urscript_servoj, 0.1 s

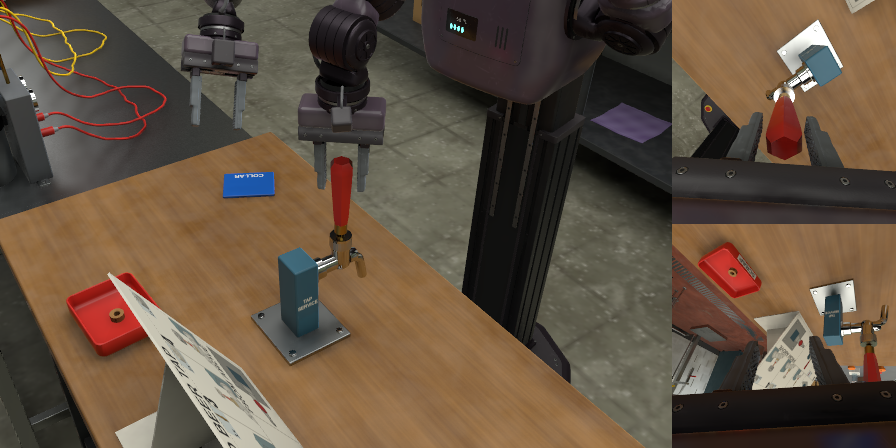R joints 124 67 -117 118 -50 6 83, 537 -191 266, 47 40 -79, -82 53 -22, 52. L joints 137 6 -135 94 -48 44 -146, 502 40 249, 0 0 -100, 62 -79 0, 44. Torso joints 743. Base. Camera 1106 616 812, -57 -55 -61, -70 71 0
servoj([2.1715, 1.1707, -2.0406, 2.0539, -0.8806, 0.1062, 1.4515]) # right
rq_move(135) # right
servoj([2.3993, 0.0974, -2.3515, 1.6414, -0.8396, 0.7759, -2.5409]) # left
rq_move(153) # left
set_torso([0.743])
set_base([0.000, 0.000, 0.0000])

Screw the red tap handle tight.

servoj([2.3874, 0.1064, -2.3339, 1.6372, -0.8680, 0.7682, -2.4553]) # left
set_base([0.000, 0.000, 0.0002])
